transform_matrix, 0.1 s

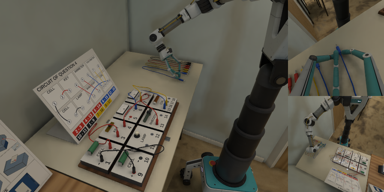R 342 -408 19, -60 39 -70, 80 26 -54, 20, tips 0 1 198, 23 14 199, 18 -10 178. Base. Camera 444 753 711, 9 -79 -60, -99 -12 0
matrix: 0.026 0.801 -0.598 0.342 0.885 0.259 0.386 -0.408 0.464 -0.540 -0.702 0.019; gripper: 0.020; thumb: 0.000 0.001 0.198; index: 0.023 0.014 0.199; middle: 0.018 -0.010 0.178
base: 0.000 0.000 0.000

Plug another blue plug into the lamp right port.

matrix: 0.030 0.801 -0.598 0.330 0.888 0.254 0.384 -0.399 0.459 -0.543 -0.703 0.008; index: 0.024 0.014 0.199; middle: 0.018 -0.011 0.178
